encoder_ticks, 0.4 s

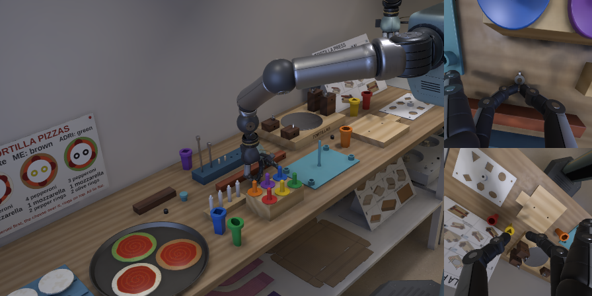R joints 135 56 -130 112 -81 21 9, 476 -351 323, 0 0 -100, -64 77 0, 25, tips 0 -22 144, 23 101 131, 0 21 146, -23 98 133. L joints 85 51 -120 78 -56 8 32, 527 394 22, -4 -8 -100, -4 100 -8, 0, tips 0 10 144, 23 -97 134, 0 -5 146, -23 -94 136. Torso joints 873. Base. Camera -544 1423 949, 68 -56 -47, -66 -74 -8
3578,2690,571,3325,1130,2283,2153,25,0,-22,144,23,101,131,0,21,146,-23,98,133,3010,2625,685,2937,1414,2141,2407,0,0,10,144,23,-97,134,0,-5,146,-23,-94,136,873,0,0,2048

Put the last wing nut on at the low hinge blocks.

3579,2691,571,3326,1130,2283,2153,26,0,-22,145,23,104,129,0,21,146,-23,102,129,3028,2636,690,2957,1394,2139,2410,0,0,-3,138,23,-88,140,0,15,135,-23,-89,140,873,0,0,2048
